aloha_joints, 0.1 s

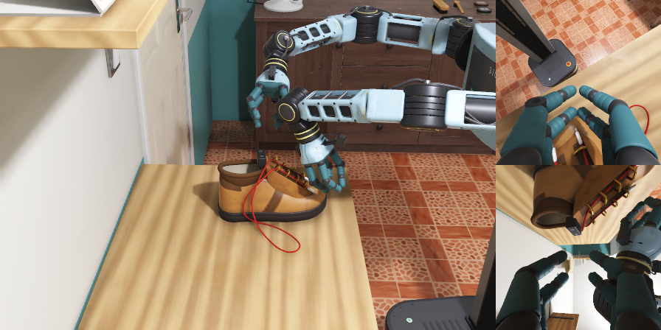R joints 92 37 -93 71 -41 49 31, 628 -53 245, 23 82 -53, -96 27 0, 30, tips 18 -23 131, 19 23 131, -19 23 131, -19 -23 131. L joints 96 -4 -119 46 -57 101 94, 481 50 109, -41 23 -88, 62 78 -9, 3, tips 19 8 131, 19 -10 131, -19 -10 131, -19 6 131. Torso joints 672. Base. Camera 798 1208 875, -8 -85 -51, -100 10 0
[1.679, -0.072, -2.071, 0.803, -0.994, 1.764, 1.648, 0.02, 0.019, 0.008, 0.131, 0.019, -0.010, 0.131, -0.019, -0.010, 0.131, -0.019, 0.006, 0.131, 1.608, 0.645, -1.620, 1.241, -0.724, 0.850, 0.545, 0.27, 0.018, -0.023, 0.131, 0.019, 0.023, 0.131, -0.019, 0.023, 0.131, -0.019, -0.023, 0.131, 0.672, 0.000, 0.000, 0.000]

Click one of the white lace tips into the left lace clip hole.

[1.700, -0.059, -2.108, 0.861, -1.039, 1.812, 1.581, 0.00, 0.019, 0.002, 0.129, 0.019, -0.004, 0.128, -0.019, -0.002, 0.128, -0.019, -0.002, 0.128, 1.608, 0.645, -1.620, 1.241, -0.724, 0.850, 0.544, 0.27, 0.018, -0.023, 0.131, 0.019, 0.023, 0.131, -0.019, 0.023, 0.131, -0.019, -0.023, 0.131, 0.672, 0.000, 0.000, 0.000]
